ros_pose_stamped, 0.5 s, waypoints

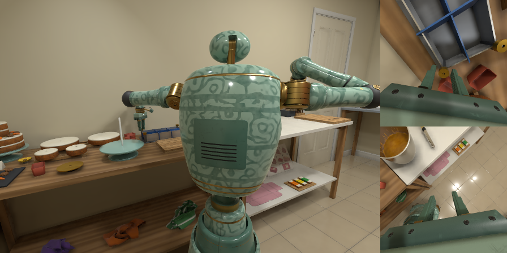R 409 -293 1110, 40 2 -91, 25 -96 9, 40. L 371 686 923, -1 0 -100, -100 -8 1, 36. Base. Camera -697 -114 1222, 91 35 -22, 35 -93 -3
right_pose: {position: {x: 0.4089, y: -0.2932, z: 1.1099}, orientation: {x: 0.970, y: 0.132, z: 0.206, w: 0.020}}
right_gripper: {position: 0.0404}
left_pose: {position: {x: 0.3708, y: 0.6856, z: 0.9228}, orientation: {x: 0.736, y: -0.677, z: -0.004, w: 0.002}}
left_gripper: {position: 0.0363}
base: {forward: 0.0000, left: 0.0000, turn_left: 0.000}

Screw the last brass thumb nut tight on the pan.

right_pose: {position: {x: 0.4089, y: -0.2931, z: 1.1099}, orientation: {x: 0.969, y: 0.132, z: 0.206, w: 0.020}}
left_pose: {position: {x: 0.3718, y: 0.6873, z: 0.9233}, orientation: {x: 0.986, y: -0.169, z: -0.005, w: 0.002}}
base: {forward: -0.0001, left: -0.0001, turn_left: 0.000}
